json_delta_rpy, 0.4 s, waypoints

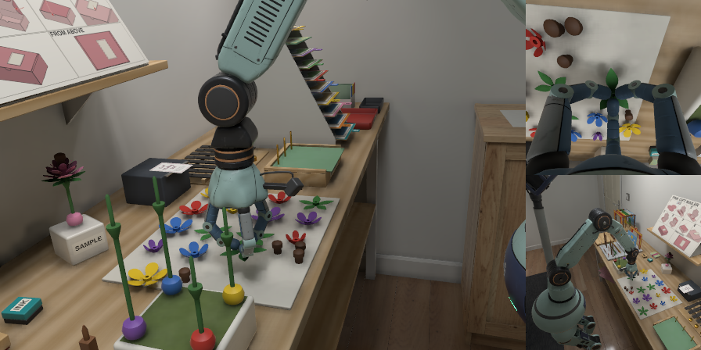R 471 61 852, 0 0 -100, 43 90 0, 9, tips 0 -12 132, 11 6 132, -11 6 132. Base. Camera 191 677 1236, 34 -87 -36, -94 -33 -7

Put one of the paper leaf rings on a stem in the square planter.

{"arm": {"position": {"x": -9.4, "y": 61.8, "z": 125.9}, "rotation": {"roll": -0.6, "pitch": -0.3, "yaw": 4.2}, "grip": 0.00, "thumb": {"thumb_x": 0.0, "thumb_y": 0.9, "thumb_z": -0.5}, "index": {"index_x": -2.1, "index_y": -0.6, "index_z": -1.5}, "middle": {"middle_x": 2.4, "middle_y": -1.6, "middle_z": -1.7}}}
